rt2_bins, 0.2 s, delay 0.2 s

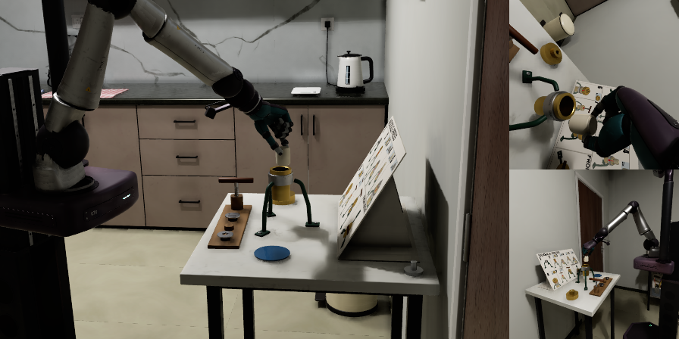R 431 400 225, 52 -1 -85, 0 100 0, 18, tips 15 23 124, 15 68 125, 7 44 67, -10 41 60, -21 41 54. Base. Camera 1043 -1085 630, -41 87 -28, 91 42 -3

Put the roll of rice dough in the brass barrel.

0 127 129 125 129 127 130 247 128 128 128 128 128 128 128 128 128 128 128 128 128 128 128 128 128 128
